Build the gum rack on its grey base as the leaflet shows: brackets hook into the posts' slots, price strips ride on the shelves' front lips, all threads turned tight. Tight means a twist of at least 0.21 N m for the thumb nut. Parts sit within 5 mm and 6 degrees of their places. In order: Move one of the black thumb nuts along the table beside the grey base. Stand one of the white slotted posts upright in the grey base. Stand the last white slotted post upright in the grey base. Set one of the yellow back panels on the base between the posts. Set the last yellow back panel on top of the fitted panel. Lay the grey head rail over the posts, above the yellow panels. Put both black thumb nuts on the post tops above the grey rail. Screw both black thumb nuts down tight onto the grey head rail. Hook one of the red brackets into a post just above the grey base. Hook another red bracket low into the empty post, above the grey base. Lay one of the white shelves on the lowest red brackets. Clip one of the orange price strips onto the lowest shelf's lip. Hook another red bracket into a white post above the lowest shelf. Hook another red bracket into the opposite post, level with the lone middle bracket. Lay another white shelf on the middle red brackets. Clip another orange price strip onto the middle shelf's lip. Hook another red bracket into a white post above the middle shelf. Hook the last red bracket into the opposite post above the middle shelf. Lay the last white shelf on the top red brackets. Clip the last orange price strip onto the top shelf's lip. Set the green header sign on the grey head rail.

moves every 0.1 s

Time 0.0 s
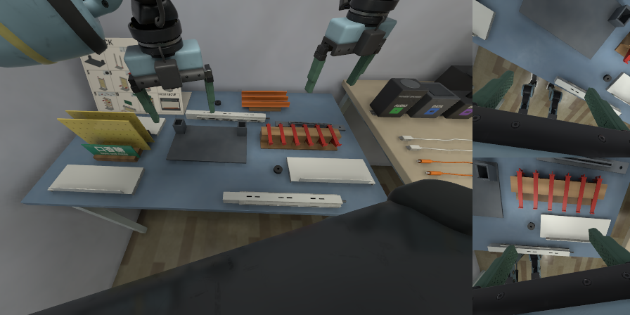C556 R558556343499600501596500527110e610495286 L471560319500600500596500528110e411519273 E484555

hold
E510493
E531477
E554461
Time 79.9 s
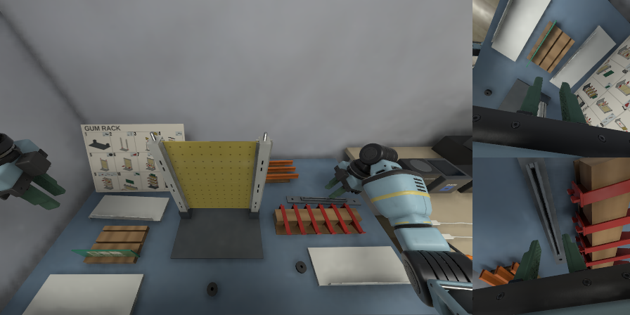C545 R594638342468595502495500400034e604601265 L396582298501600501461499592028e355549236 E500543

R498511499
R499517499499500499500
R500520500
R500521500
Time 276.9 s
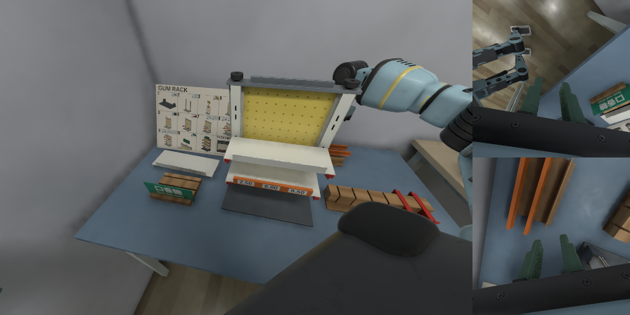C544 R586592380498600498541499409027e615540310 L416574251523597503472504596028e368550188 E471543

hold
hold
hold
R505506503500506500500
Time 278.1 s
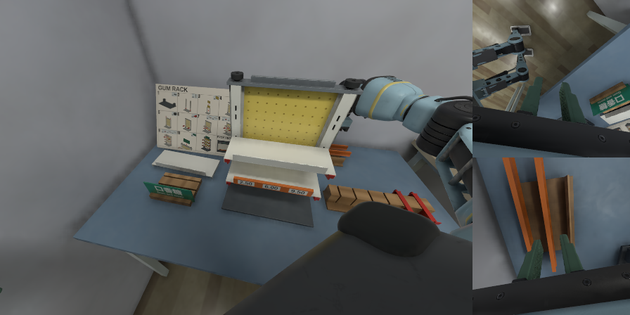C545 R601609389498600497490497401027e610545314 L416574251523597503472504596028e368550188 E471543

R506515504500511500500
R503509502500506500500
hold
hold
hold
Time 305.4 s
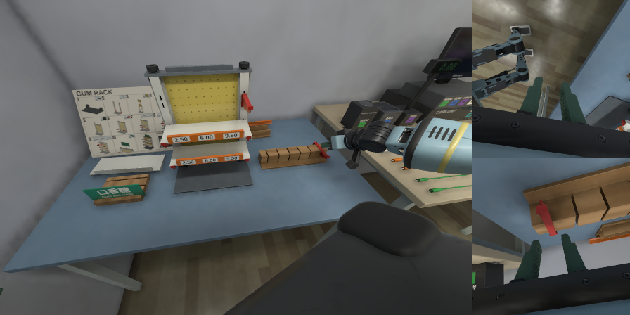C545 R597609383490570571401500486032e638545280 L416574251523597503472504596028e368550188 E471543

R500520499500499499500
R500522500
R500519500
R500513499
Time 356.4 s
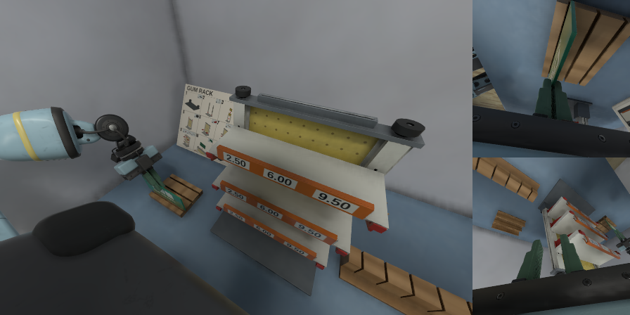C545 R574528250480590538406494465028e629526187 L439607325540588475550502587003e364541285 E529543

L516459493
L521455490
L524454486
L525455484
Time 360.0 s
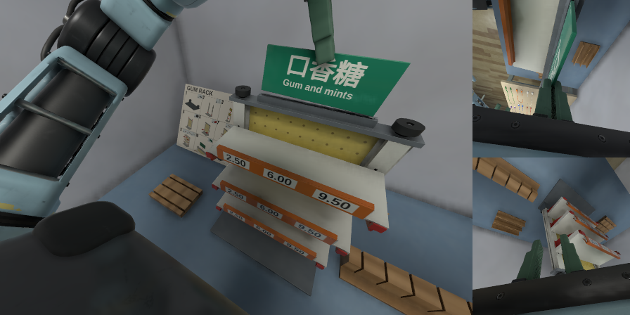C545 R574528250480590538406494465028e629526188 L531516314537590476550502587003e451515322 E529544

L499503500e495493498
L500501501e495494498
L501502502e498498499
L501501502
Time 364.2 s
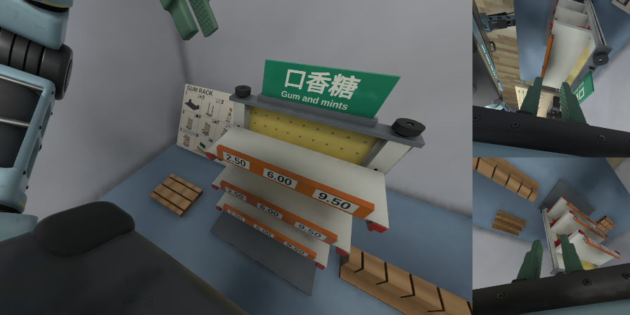C545 R574528250480590538406494465028e629526188 L489507309541588475550501587028e416517321 E529543

done
